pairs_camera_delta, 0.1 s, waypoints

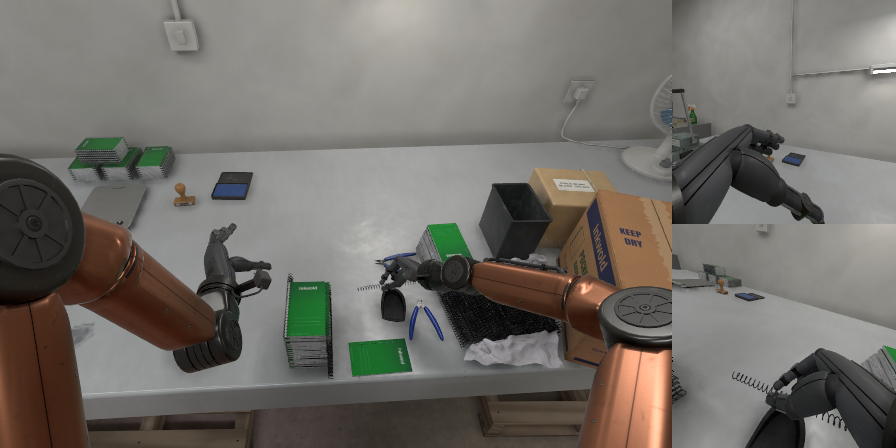R 114 141 872, -60 63 49, -11 -67 74, 0, tips 13 30 104, 13 48 106, 6 36 59, -9 35 52. L -160 43 677, 41 -17 90, 71 68 -19, 81, tips 13 10 103, 18 -89 104, 3 -89 105, -11 -90 102. Camera 759, 0 -73 -68

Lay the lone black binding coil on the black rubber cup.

R: position x=+27 y=+10 z=-9 rotation rx=+0.0 ry=+3.0 rz=+1.7 grip=-1 thumb thumb_x=+0 thumb_y=+4 thumb_z=-1 index index_x=+0 index_y=-4 index_z=-1 middle middle_x=+0 middle_y=+0 middle_z=+0 ring ring_x=+0 ring_y=-1 ring_z=+1 | L: position x=+0 y=+0 z=+0
